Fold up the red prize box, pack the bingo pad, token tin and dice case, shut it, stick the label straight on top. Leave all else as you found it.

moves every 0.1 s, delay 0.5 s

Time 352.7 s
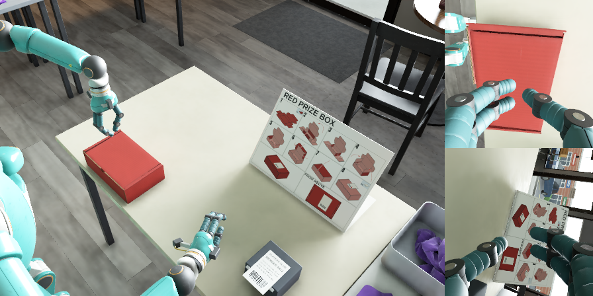C546 R503747414538530587493407535026t500478646i512521647m488521646e428715310 L411739502507599487568504573008t500513646i512488646m488488646e335666527

R511501454508512501500 L500497517503501501500
R508503463506509501500 L499500514
R506500475505507500500 L500498509501500501500
R504500488 L499499505
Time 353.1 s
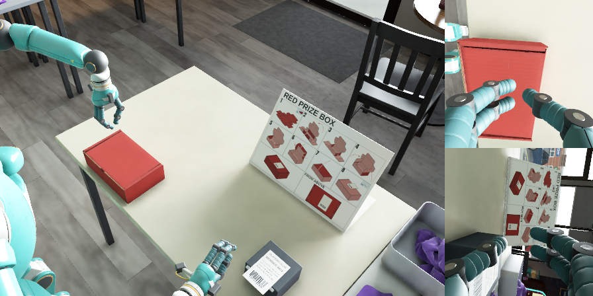C546 R510747390558518580502402520026t500478646i512521647m488521646e413726305 L410738511505600492569503573008t500513646i512488646m488488646e334666527

hold
hold
hold
hold
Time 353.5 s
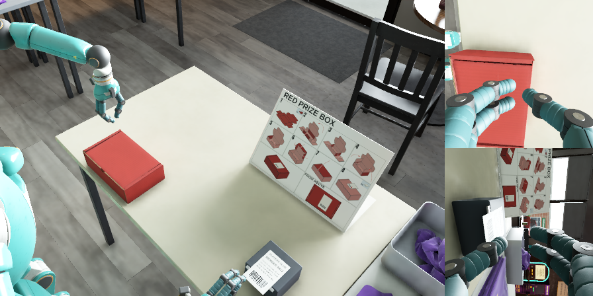C546 R515747372569511572506401509026t500478646i512521647m488521646e404733305 L409738517503600495569502572008t500513646i512488646m488488646e334665527

hold
B495500500
B485500500
B478500500
B481500500
hold
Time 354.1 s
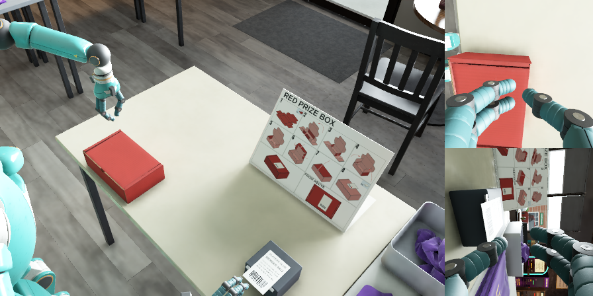C546 R517747367572509569506400506026t500478646i512521647m488521646e403734306 L409737519502600495569502572008t500513646i512488646m488488646e334665527

hold
L504504504
hold
hold
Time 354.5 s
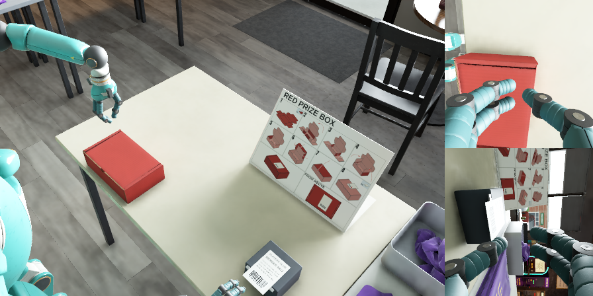C546 R513747364572509569506400506026t500478646i512521647m488521646e400734302 L406738516502600495569502572008t500513646i512488646m488488646e331665523

hold
hold
hold
hold
